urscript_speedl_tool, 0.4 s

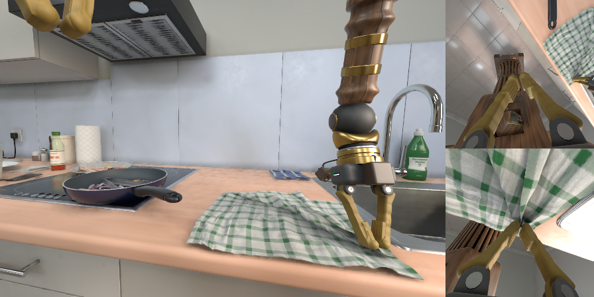R 249 171 278, 0 94 -34, 100 0 2, 2. L -136 -94 155, 2 99 13, 58 -12 80, 3. Camera 1098, 0 9 100, 100 -1 0

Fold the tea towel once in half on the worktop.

speedl(in_tool([-0.001, -0.002, -0.008, 0.00, 0.00, 0.00]), a=5) # right
rq_move(163) # right
speedl(in_tool([0.000, 0.000, 0.000, 0.00, 0.00, 0.00]), a=5) # left
rq_move(238) # left
